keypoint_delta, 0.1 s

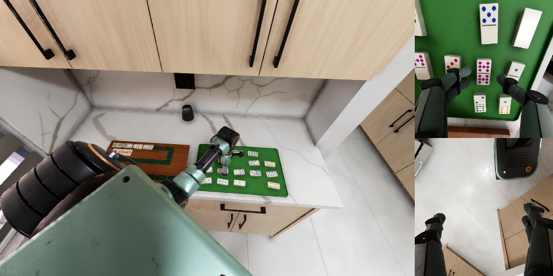R 321 664 -118, 8 100 -6, -73 10 68, 126, tips 0 -75 146, 12 74 147, -12 74 147. L 80 738 428, 0 100 0, -2 0 -100, 43, tips 0 30 146, 12 -29 147, -12 -30 147. Base. Head 40 50. Camera 783, 0 76 65, 100 0 0

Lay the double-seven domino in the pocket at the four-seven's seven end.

R500500500501500500501500500i500500500m500500500 L499501501501500495501500504t500500500i500499500m500500500 B500500500 E499500
